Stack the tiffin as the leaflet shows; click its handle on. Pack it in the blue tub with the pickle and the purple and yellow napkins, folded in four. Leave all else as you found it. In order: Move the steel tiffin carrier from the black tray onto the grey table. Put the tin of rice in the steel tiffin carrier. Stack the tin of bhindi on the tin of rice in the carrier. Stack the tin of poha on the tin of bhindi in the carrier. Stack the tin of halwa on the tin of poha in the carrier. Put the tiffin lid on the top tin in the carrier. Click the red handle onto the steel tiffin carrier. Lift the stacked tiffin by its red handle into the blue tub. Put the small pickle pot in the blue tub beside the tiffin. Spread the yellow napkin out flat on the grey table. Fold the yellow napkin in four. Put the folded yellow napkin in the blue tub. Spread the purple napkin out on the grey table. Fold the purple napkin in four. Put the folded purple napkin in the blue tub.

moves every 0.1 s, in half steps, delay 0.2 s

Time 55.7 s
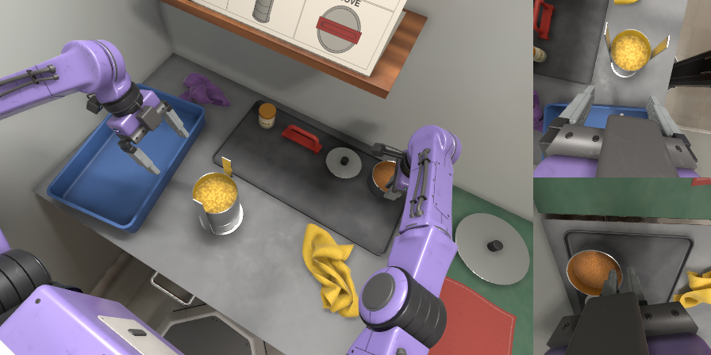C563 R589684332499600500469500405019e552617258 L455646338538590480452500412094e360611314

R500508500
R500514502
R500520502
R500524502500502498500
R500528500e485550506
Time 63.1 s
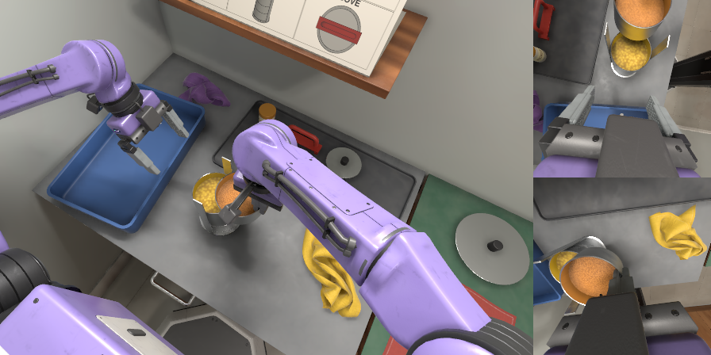C563 R504651309500600499589499454003e544569240 L455646338538590480452500412094e360610314

R458502522500494500500e474514529
R459500524500494500500e474516529
R459500524502494501500
R462504521502494501500
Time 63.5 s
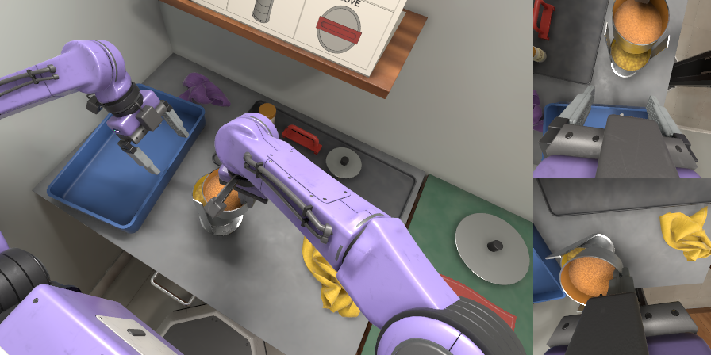C563 R497652313500600500591500458003e540571244 L455646338538590480452500412094e360610314

R469506516
R478508511500496500500
R487510507
R495508503
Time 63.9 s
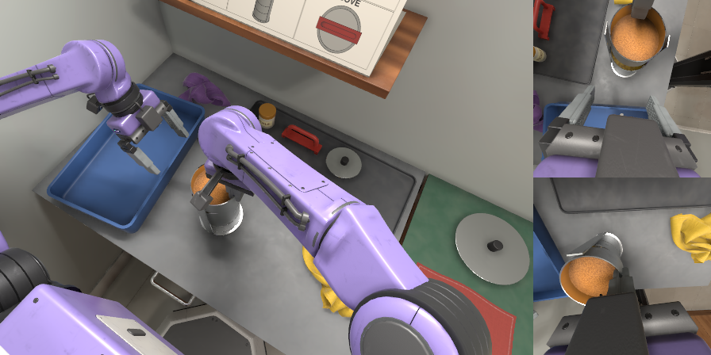C563 R491653317500600501592500460003e536573248 L455646338538590480452500412094e360610314

R498506500
hold
R500502500
R500500500
